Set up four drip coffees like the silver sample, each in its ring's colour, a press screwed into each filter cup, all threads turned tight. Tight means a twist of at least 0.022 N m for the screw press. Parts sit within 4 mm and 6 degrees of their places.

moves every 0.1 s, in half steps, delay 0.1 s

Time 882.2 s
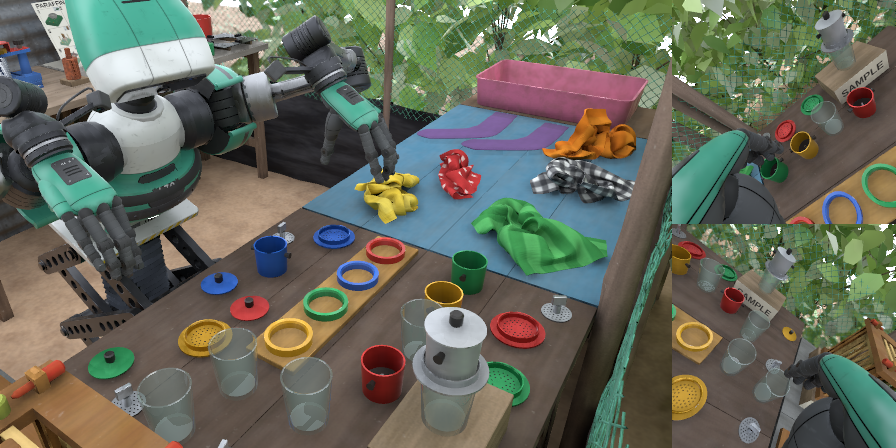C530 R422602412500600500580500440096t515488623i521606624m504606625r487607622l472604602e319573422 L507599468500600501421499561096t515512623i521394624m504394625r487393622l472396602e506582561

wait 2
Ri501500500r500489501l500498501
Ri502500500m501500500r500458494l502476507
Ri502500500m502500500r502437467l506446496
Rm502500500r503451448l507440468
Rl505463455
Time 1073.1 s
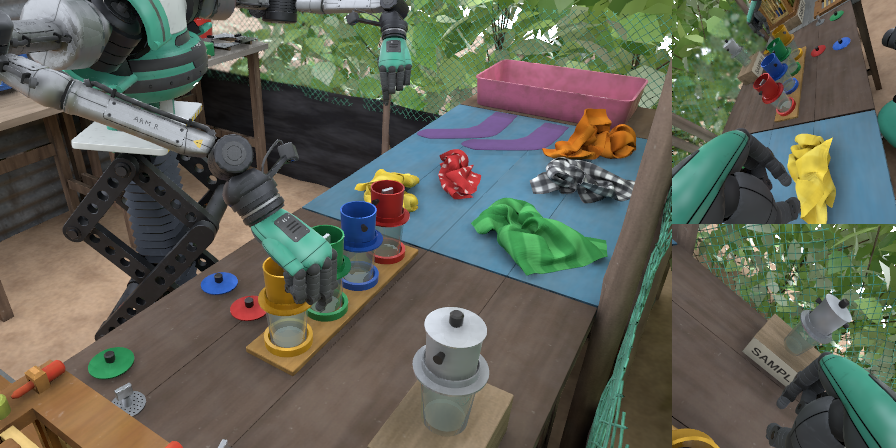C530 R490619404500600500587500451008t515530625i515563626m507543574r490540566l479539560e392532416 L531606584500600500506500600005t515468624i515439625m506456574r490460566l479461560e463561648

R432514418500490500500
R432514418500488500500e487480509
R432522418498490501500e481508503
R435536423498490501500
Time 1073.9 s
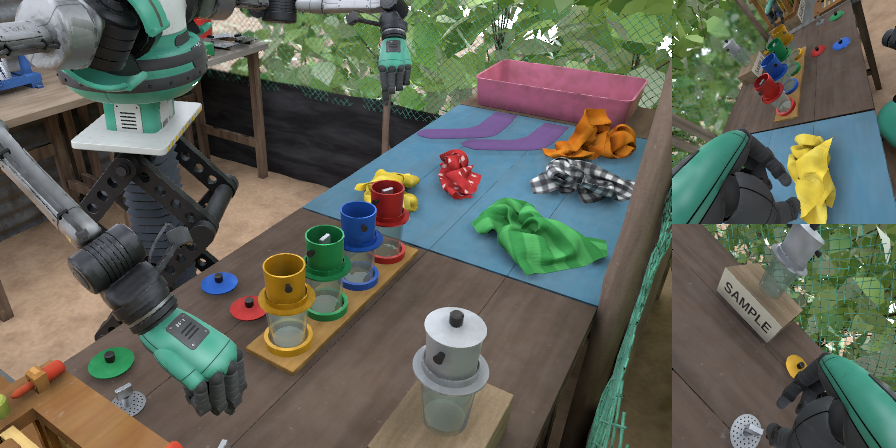C530 R464634372500600501594500465008t515530625i515563626m507543574r490540566l479539560e384537417 L531606583500600500506500600005t515468624i515439625m506456574r490460566l479461560e463561648

R496538498
hold
R498500501
hold
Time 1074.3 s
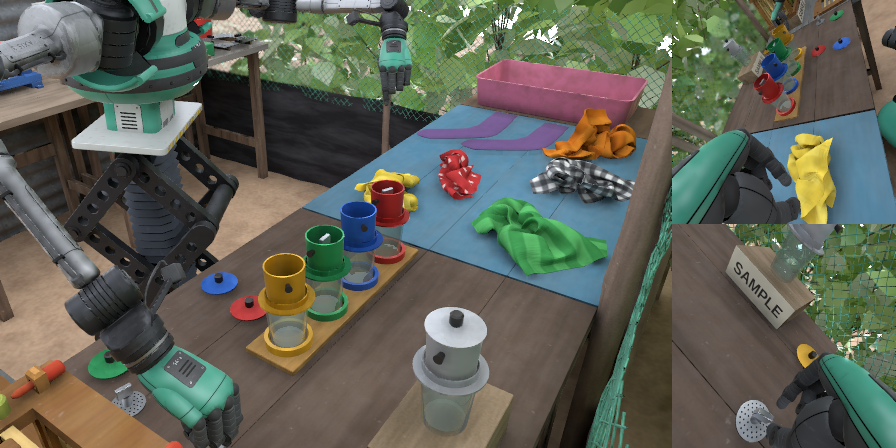C530 R463643370500600500595500468008t515530625i515563626m507543574r490540566l479539560e386543416 L531606583500600500506500600005t515468624i515439625m506456574r490460566l479461560e463561648

hold
hold
R505502504500496500500
R510504508501494497500
R508510504
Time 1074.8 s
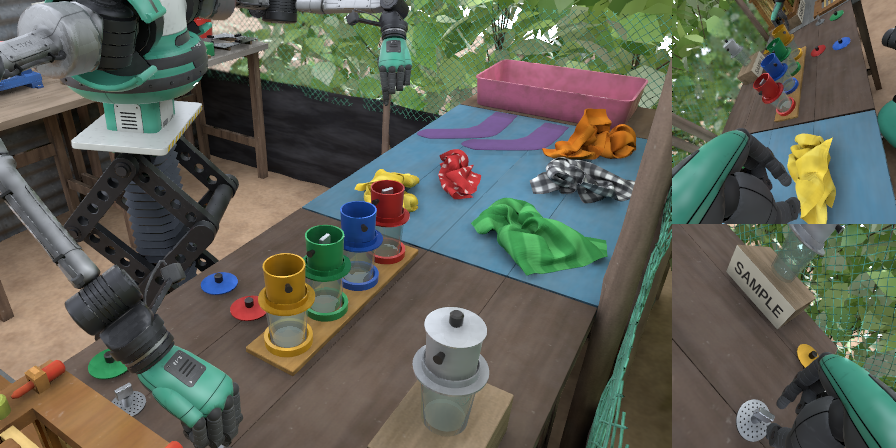C530 R463643370499600500595501469008t515530625i515563626m507543574r490540566l479539560e386544416 L531606583500600500506500600005t515468624i515439625m506456574r490460566l479461560e463561648

R503518501500498500500
R500524500
R501526502t500504500i501495500
R500520500t500506500i501493500
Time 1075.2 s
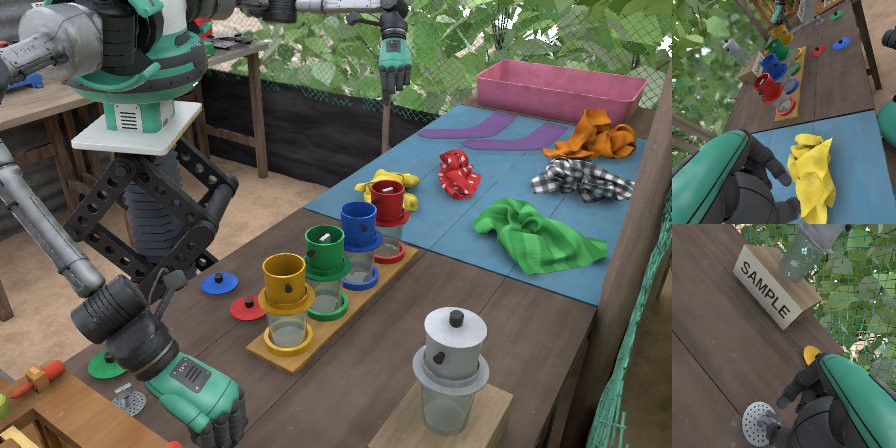C530 R464647371500600500596500471008t515530625i515563626m507543574r490540566l479539560e388546415 L531606583500600500506500600005t515468624i515439625m506456574r490460566l479461560e463561648

R500512500t500506500i501492500
Rt500506499i501492499
Rt499505500i500493499
Rt500505498i500493497r500500499
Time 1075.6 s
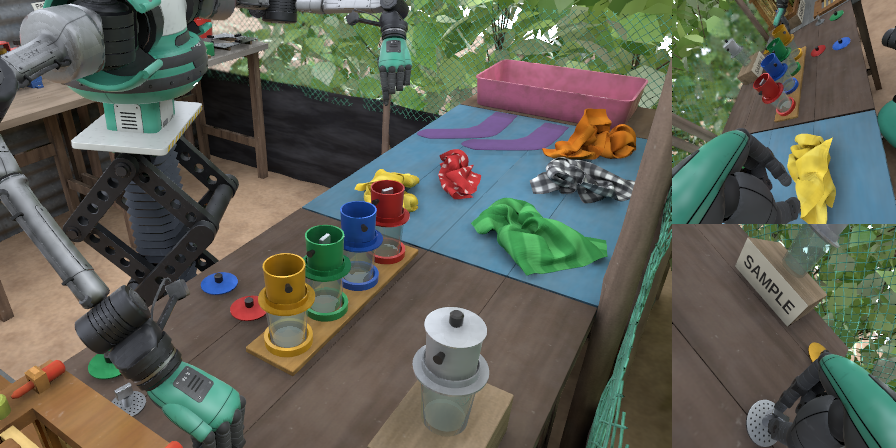C530 R464650371500600500596500471000t515536625i517556627m507543574r490540566l479539560e389548415 L531606583500600500506500600005t515468624i515439625m506456574r490460566l479461560e463561648

Rt501510496i501489496m500500498r500500497l500500498
R498496501500498500500t502514494i502486494m500500497
R500474500500488500500m500500497r500500497l501500497
R503448505500476500500m500500497r500500497
